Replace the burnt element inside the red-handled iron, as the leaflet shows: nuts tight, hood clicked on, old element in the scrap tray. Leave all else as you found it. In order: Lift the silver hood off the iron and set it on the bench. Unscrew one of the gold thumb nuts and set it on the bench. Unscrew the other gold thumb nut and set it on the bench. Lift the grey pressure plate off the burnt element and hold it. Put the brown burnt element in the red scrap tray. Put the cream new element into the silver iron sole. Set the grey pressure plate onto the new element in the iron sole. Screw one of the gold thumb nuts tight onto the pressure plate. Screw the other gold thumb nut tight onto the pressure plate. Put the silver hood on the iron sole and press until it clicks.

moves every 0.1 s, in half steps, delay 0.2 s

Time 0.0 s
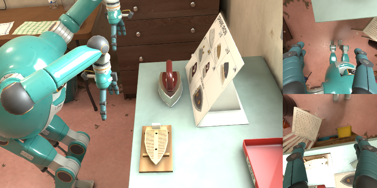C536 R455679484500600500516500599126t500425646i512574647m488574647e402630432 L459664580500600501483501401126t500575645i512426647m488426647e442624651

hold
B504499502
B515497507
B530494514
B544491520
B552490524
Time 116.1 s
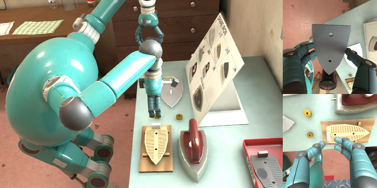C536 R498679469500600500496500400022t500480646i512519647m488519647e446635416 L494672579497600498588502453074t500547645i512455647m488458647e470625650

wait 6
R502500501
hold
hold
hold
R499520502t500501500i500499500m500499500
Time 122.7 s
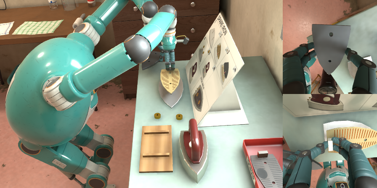C536 R515688552500600494497494400005t500490644i512512646m488512646e487629486 L496693584497600498588502453074t500547645i512455647m488458647e470634655

R500514500
R500512500t500528483i500475487m500475487
R500510500
R498510499
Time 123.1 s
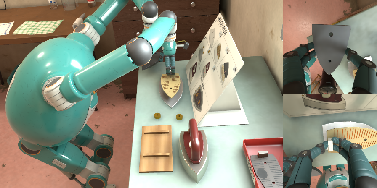C536 R515693552500600493497493400005t500490644i512512646m488512646e488630486 L496693584497600498588502453074t500547645i512455647m488458647e470634655

hold
hold
hold
R500506500
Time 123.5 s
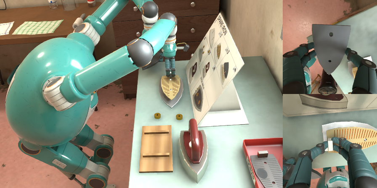C536 R515694552500600493497493400005t500490645i512512646m488512646e488631486 L496693584497600498588502453074t500547645i512455647m488458647e470634655

R500514500
R501518498499500502500
R501516498
R500514500
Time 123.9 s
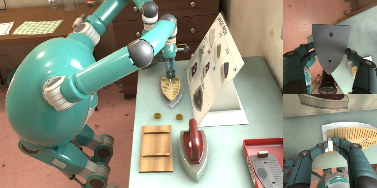C536 R515697552500600493497493400005t500490645i512512646m488512646e488632486 L496693584497600498588502453074t500547645i512455647m488458647e470634655

R500510500t500522488i500480491m500481491
R499506502t500508497i500493498m500493498
R501502504t500499500i500501500m500501500
Rt500498500i500502500m500502500
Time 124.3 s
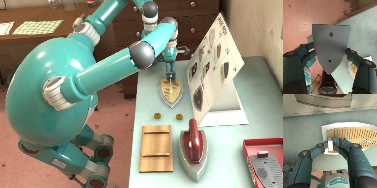C536 R515699552500600493497493400006t500489645i512512646m488512646e489633486 L496693584497600498588502453074t500547645i512455647m488458647e470634655

Rt500497500i500503500m500503500
hold
Rt500498500m500502500
R498498499
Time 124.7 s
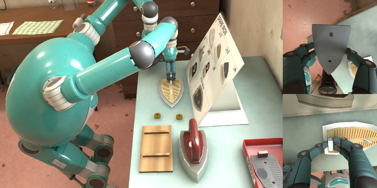C536 R516699552499600493497493400013t500486645i512516647m488516646e489633486 L496693584497600498588502453074t500547645i512455647m488458647e470634655

R499480497
R497460490500498500500t500496500i500503500m500503500
R490460463503484499500t500494500i500504500m500504500
R480474434503466499500t500494500i500504500 L499494496500498500500
R474490411502456501500e485490404 L501494466500492500500e518484472
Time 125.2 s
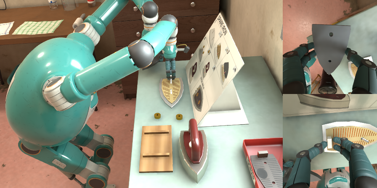C536 R515694551500600493499493400017t500483645i512517647m488518646e488631482 L496693584497600498588502453074t500547645i512455647m488458647e470634655

R470500403503452503500e479498395 L501496435500484500500e537478447
R470504397503450503500i500501500m500501500e473506389 L504496410500478500500e549476426
R470504397504450501500 L503496399500476500500e552476412
R471504399501452503500 L502494397501474498500e547478408
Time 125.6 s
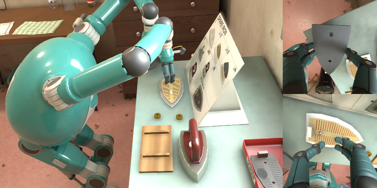C536 R510692534501600495527495404025t500479645i512520647m488520646e485629466 L496693577497600498591502458074t500547645i512455647m488458647e474632650

R470504398501452503500 L500494396500474500500e540480404
R470504398501450503500 L502494395498474499500e532482401
R471504401501452503500 L502494397498476499500e525484403
R474502415501458504500 L500496409498478499500e517488413
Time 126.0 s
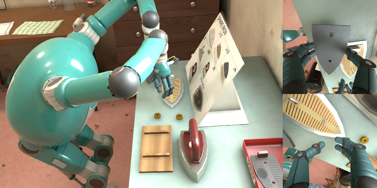C536 R503693509501600499564498423025t500478645i512521647m488521646e472634437 L496693552497600498598502479074t500547645i512455647m488458647e486626624

R479502431501466504500 L501496424498482499500e510492427
R488502462499480502500 L502494458500490500500
R496500488
hold
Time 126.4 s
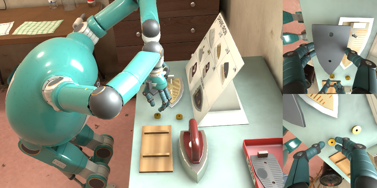C536 R498694492500600500583501445025t500478645i512521647m488521646e462637425 L496693533498600498600502494074t500547645i512455647m488458647e489625609

L501496503498500499500
R500500500500500500500 L500496500
hold
hold
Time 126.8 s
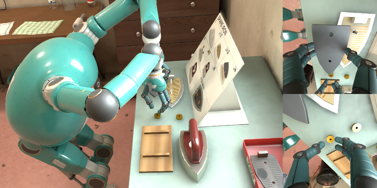C536 R498694491500600500584500446025t500478645i512521647m488521646e462637425 L496693533498600498600502495074t500547645i512455647m488458647e489625609

hold
L519496500
L540498499
L551500501
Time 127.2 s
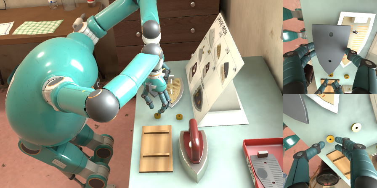C536 R498694491500600500584500446025t500478645i512521647m488521646e462637425 L498693533498600497600502495074t500547645i512455647m488458647e489625609

L552498501499502497500
L551498499
L547498499
L530502500
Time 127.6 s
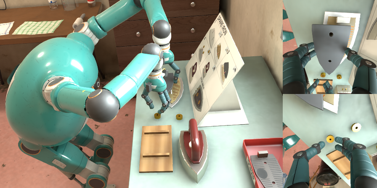C536 R498694491500600500584500446025t500478645i512521647m488521646e462637425 L509694533498600497600501494074t500547645i512455647m488458647e491628607

L513506500
L503508499
L500508500
L498506499
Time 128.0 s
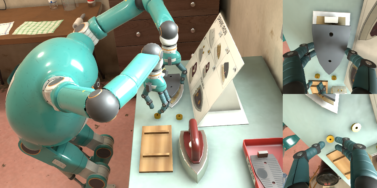C536 R498694491500600500584500446025t500478645i512521647m488521646e462637425 L514695533499600497600501494074t500547645i512455647m488458647e492630606

L498506499
hold
hold
hold
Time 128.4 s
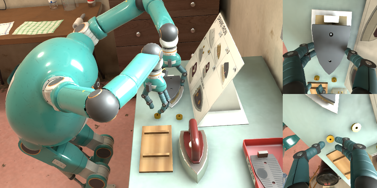C536 R498694491500600500584500446025t500478645i512521647m488521646e462637425 L513698532499600497600501494074t500547645i512455647m488458647e493631606

L500504500
L500514500
L499516502
L499514502t500468494i500526496m500524495
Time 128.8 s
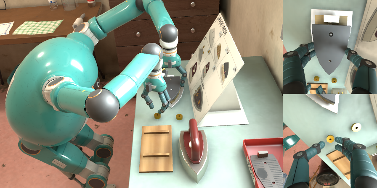C536 R498694491500600500584500446025t500478645i512521647m488521646e462637425 L513699532499600497600501494074t500547645i512455647m488458647e493632606

L500508500t500489500i500509500m500508500
L500504500t500501500i500499500m500499500
Lt500502500i500498500m500498500
Lt500503500i500497500m500497500
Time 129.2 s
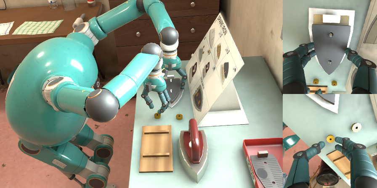C536 R498693491500600500584500446025t500478645i512521647m488521646e462637425 L514701532498600497600501494076t500548645i512455646m488457647e494633606

Lt500503500i500496500m500496500
Lt500505500i500494501m500492500
Lt500502500i500493501
Lm500496500
Li500495500
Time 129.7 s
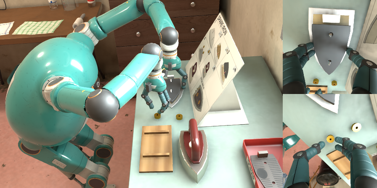C536 R498694491500600500584500446025t500478645i512521647m488521646e462637425 L514701532499600497600501494088t500554645i512449647m488449647e494633606

Li500500499
hold
Li500501500
Li500501500
hold
R500502500 L500498500t500496500i500505500m500504500
R501516498 L500482506497500501500t500495500i500506500
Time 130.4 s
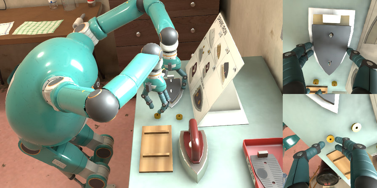C536 R498694491500600500584500446025t500478645i512521647m488521646e462637425 L513702532499600497600501494089t500553645i512447646m488448647e494633606

R501532498 L500468517490500503500i500506500m500505500
R500532500 L503474541464498507500e484506602
R500526500 L505490565435496511500t500498500
R501522503 L505502582419496514500
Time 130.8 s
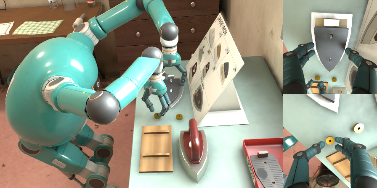C536 R498699491499600500584500446025t500478645i512521647m488521646e463639425 L514697536496599485600503494079t500549645i512453646m488453647e492633617

R501520503t500503500i500496500m500496500 L505508584417496514500t500501500i500503500m500502500
R501512498t500504500i500495500 L505510576427496511500t500495500i500507500m500507500
Ri500495500m500496500 L504508561440496507500t500499500i500502500m500501500
R498502499t500504500i500495500m500495500 L503506535465496505500i500498500m500499500
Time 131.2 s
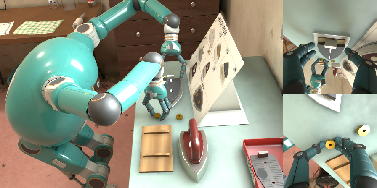C536 R498702491500600500584500446021t500480645i512519647m488519646e463641425 L515697552489573433599509494076t500548645i512456646m488455647e479651654

Rt500499500i500495500m500501500 L502502513
Rt500498500i500498500
Rt500505499i500497499m500496499
R500502500500500500500t500511496i500494497m500492497
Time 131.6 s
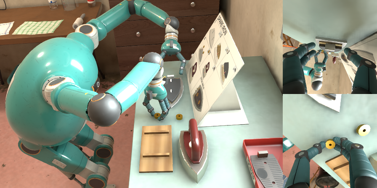C536 R498702491500600500584500446019t500481645i512516647m488518647e463640425 L515697556489561422599511494075t500547645i512454646m488455647e474656660

Rt500515495i500491497m500489497
Rt500512495i500491497
R500500500i500491497
R500494500
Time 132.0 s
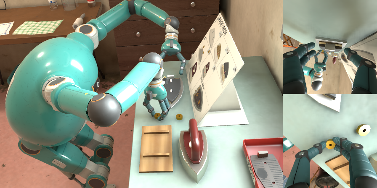C536 R498703491500600500584500446015t500483645i512515646m488516646e463641425 L515697556489561422599511494076t500547645i512454646m488454647e474656660

R500486500
R500480500
R500482500
R500488500
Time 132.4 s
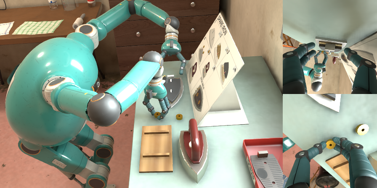C536 R498700491500600500584500446015t500483645i512515646m488516647e463640425 L515697556489561422599511494076t500547645i512454646m488454647e474656660

hold
hold
hold
R511486523500472500500 L497502484
R526470547500442500500e538488538 L495504471
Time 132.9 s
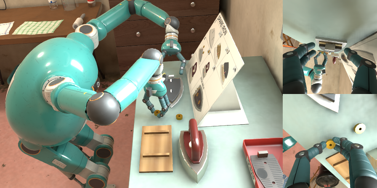C536 R498699491500600500584500446015t500483645i512515646m488516647e463639425 L515697556489561422599511494076t500547645i512454646m488454647e474656660

R539460571500416500500e555484561 L498508470
R547458584500398500500e562486577 L500512477498498499500
R551466592500388500500 L498514487
R549478591500390500500 L499518497500500500500
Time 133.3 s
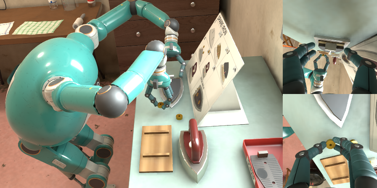C536 R503693500500600500598500481015t500483645i512515646m488516647e470637432 L514698552489561422599511494076t500547645i512454646m488454647e476656658

R541490578500406500500 L500518500
R531496557500428500500e531506557 L498520499
R517500531501460498500 L497520501
R507500509501486498500
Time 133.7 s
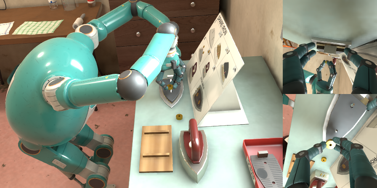C536 R514688521499600500579501562015t500483645i512515646m488516647e485639454 L515701550490560421599509494076t500546645i512453646m488454647e477658658

Li500501501
hold
hold
Lt500502501
